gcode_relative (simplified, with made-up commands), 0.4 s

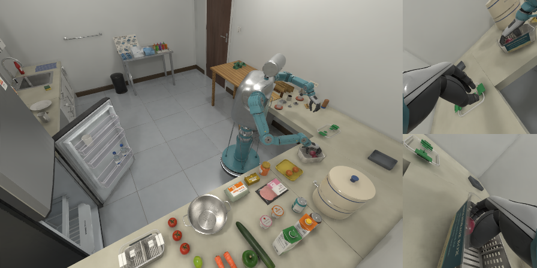R 601 -121 781, 21 8 -97, 92 31 22, 55, tips 14 12 124, 22 82 126, 4 82 125. L 516 248 958, 13 -7 -99, -86 49 -14, 14, tips 15 -32 125, 21 -61 126, 4 -61 125. Base. Camera 262 -1455 1950, -35 64 -68, 88 47 -1

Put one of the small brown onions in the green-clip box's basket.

T1 G91 G1 X0.1 Y-0.7 Z31.9 A0.0 B0.0 C0.0 S54.9
T2 G91 G1 X0.0 Y0.0 Z0.0 A0.0 B0.0 C0.0 S14.2
